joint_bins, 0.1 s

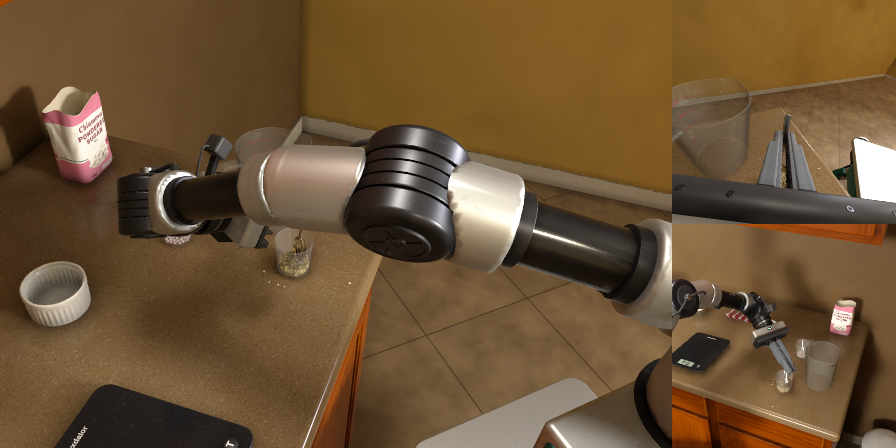R joints -57 72 -25 53 -29 90 125, 544 244 104, 23 -85 -47, -97 -26 0, 7. Torso joints 286. Camera -127 546 728, 66 -35 -66, -43 -90 5

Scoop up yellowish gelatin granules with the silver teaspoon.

132 119 131 138 132 117 126 0 128
